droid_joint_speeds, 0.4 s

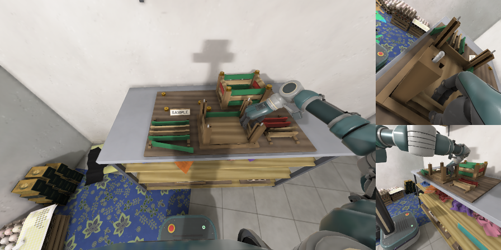R joints 71 65 -77 78 120 -77 -84, 518 -334 859, 1 2 -100, 1 100 2, 15, tips 15 32 124, 24 62 125, 6 62 125, -10 40 61, -22 40 54. Torso joints 641. Base. Camera 130 -30 1359, 63 0 -77, -2 -100 -2

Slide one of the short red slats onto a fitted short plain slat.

[0.05, 0.01, 0.03, 0.03, -0.01, -0.06, 0.06, 0.84, 0.000, 0.000, 0.000, 0.000, 0.000, 0.000, 0.000, 0.000, 0.000, 0.000, 0.000, 0.005, 0.003, 0.000, 0.012, 0.000, 0.000, 0.000, 0.000]
